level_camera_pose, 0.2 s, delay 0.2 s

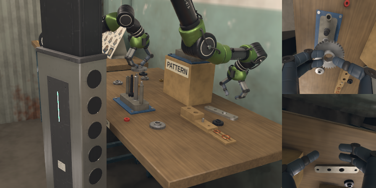R 447 481 1404, -7 100 -4, 69 2 -72, 40, tips 0 -29 129, 12 28 130, -12 28 130. L 3 341 1374, 0 100 0, 86 0 51, 17, tips 0 16 128, 12 -18 131, -12 -18 131. Base. Camera 529, 1 32 95, 100 -3 0
R612620601493600496569502428040t500500500i500500500m500500500 L501585593500600500586500551017t500500500i500500500m500500500 B500500500

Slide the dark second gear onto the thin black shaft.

R602621618484599496563507423040 L499586592500600500587500550002t500491495i500508495m500508496
